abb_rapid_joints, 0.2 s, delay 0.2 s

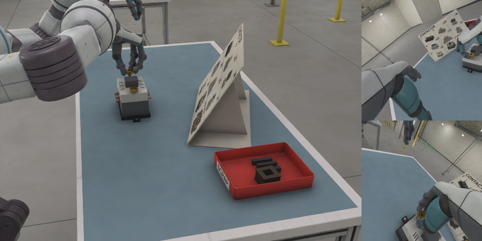R joints 139 3 -88 104 73 -67 58, 571 343 130, 0 0 -100, 65 76 0, 18, tips 21 37 153, 34 73 154, 9 77 154. L joints 24 71 63 115 84 -107 8, 465 627 240, 0 0 -100, -100 0 0, 119, tips 21 14 152, 30 -130 154, 6 -130 154. Torso joints 289. Base. Camera 949 -972 676, -13 86 -49, 99 15 0
T_ROB_R: MoveAbsJ [139.2,2.8,-88.0,104.0,72.7,-67.5,58.3], vmax, fine, tool0;
T_ROB_R: g_MoveTo 17.6;
T_ROB_R: Set_thumb [20.8,36.7,152.8];
T_ROB_R: Set_index [33.6,72.7,154.3];
T_ROB_R: Set_middle [8.8,76.8,154.2];
T_ROB_L: MoveAbsJ [24.1,70.5,63.5,115.5,83.8,-107.2,8.2], vmax, fine, tool0;
T_ROB_L: g_MoveTo 119.0;
T_ROB_L: Set_thumb [21.4,13.5,151.9];
T_ROB_L: Set_index [29.9,-129.6,153.6];
T_ROB_L: Set_middle [5.8,-130.1,154.5];
Set_torso [289.1];
Set_base [0.0,0.0,0.0];

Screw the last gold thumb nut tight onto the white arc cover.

T_ROB_R: MoveAbsJ [139.6,1.4,-89.1,104.6,69.6,-71.2,67.7], vmax, fine, tool0;
T_ROB_R: g_MoveTo 2.8;
T_ROB_R: Set_thumb [21.8,46.5,150.6];
T_ROB_R: Set_index [32.7,68.0,152.7];
T_ROB_R: Set_middle [8.6,71.8,152.2];
T_ROB_L: MoveAbsJ [24.1,70.5,63.5,115.4,83.8,-107.2,8.1], vmax, fine, tool0;
